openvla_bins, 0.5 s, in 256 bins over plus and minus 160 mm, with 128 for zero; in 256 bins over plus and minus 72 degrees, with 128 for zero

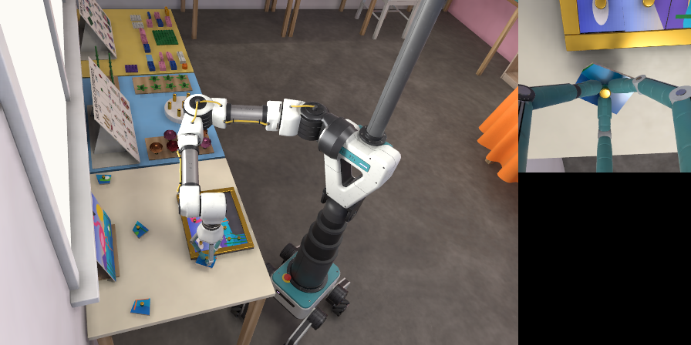R -182 297 1438, -16 68 72, 95 30 -7, 8, tips 0 -10 199, 10 5 199, -8 5 199. Base. Camera 1328, 16 -68 -72

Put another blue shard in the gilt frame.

156 94 165 140 77 74 0 128 128 128 128 128 128 128 128 128 128 128 128
